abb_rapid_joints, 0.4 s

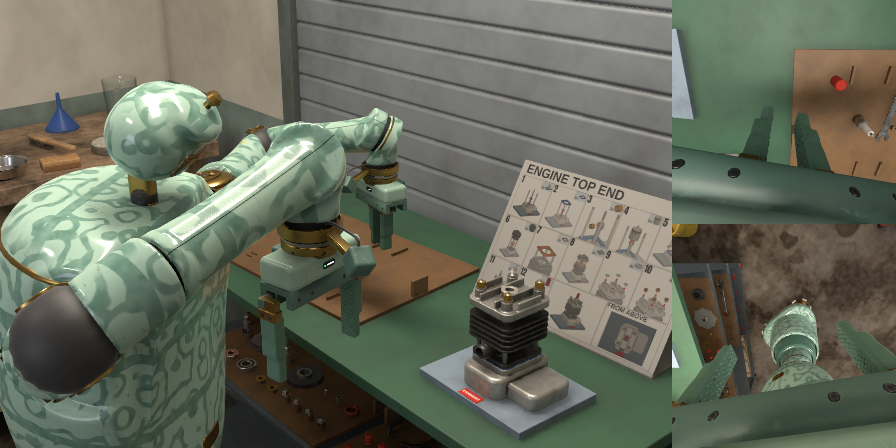R joints 144 49 -99 108 -103 132 -142, 400 -231 346, 0 0 -100, -44 -90 0, 110. L joints 109 98 -83 124 145 -130 -64, 328 456 176, 1 -1 -100, -68 73 -1, 24. Torso joints 282. Base. Camera 647 -1035 833, -24 89 -38, 97 25 -3
T_ROB_R: MoveAbsJ [143.9,49.3,-98.6,107.7,-103.3,132.5,-141.5], vmax, fine, tool0;
T_ROB_R: g_MoveTo 110.0;
T_ROB_L: MoveAbsJ [109.2,98.4,-83.3,123.7,145.1,-130.0,-64.0], vmax, fine, tool0;
T_ROB_L: g_MoveTo 24.3;
Set_torso [281.5];
Set_base [0.0,0.0,0.0];

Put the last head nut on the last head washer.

T_ROB_R: MoveAbsJ [144.0,49.2,-98.6,107.7,-103.3,132.6,-141.6], vmax, fine, tool0;
T_ROB_L: MoveAbsJ [108.7,119.7,-85.6,122.9,139.1,-128.3,-61.9], vmax, fine, tool0;
Set_base [0.0,-0.1,0.0];
